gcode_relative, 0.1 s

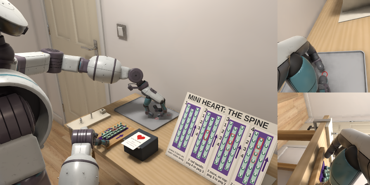R 463 191 29, 76 20 -62, -20 98 7, 43, tips 13 15 151, 21 103 153, 8 55 93. L 815 216 18, -8 -7 -99, -66 75 0, 5, tips 24 -40 133, 26 -76 135, 9 -54 93. Camera 20 -893 832, 48 76 -44, 83 -55 -5

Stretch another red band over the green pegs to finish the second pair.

T1 G91 G1 X0.0 Y0.0 Z0.0 A0.0 B0.0 C0.0 S40.7
T2 G91 G1 X3.0 Y3.1 Z-0.1 A-0.4 B0.0 C0.0 S2.4
T2 M100 (thumb) 0.0 1.0 0.0
